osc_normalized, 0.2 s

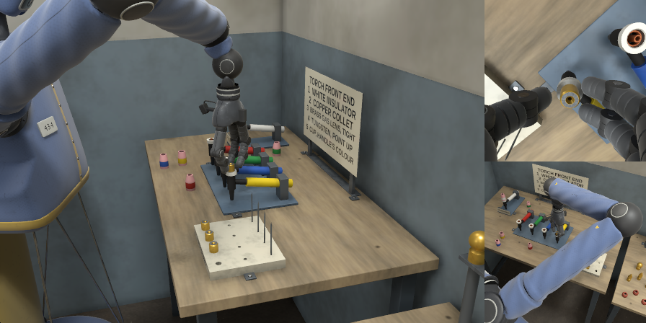R 635 -47 136, -1 0 -100, 47 88 -1, 29, tips 0 -25 176, 15 26 178, -15 25 178. Base. Camera 731 -1221 611, -5 93 -37, 100 4 -2

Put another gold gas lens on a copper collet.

[0.003, -0.008, 0.095, -0.012, 0.000, -0.014, 0.63, 0.000, 0.000, 0.000, 0.000, 0.000, 0.000, 0.000, 0.000, 0.000, 0.000, 0.000, 0.000]
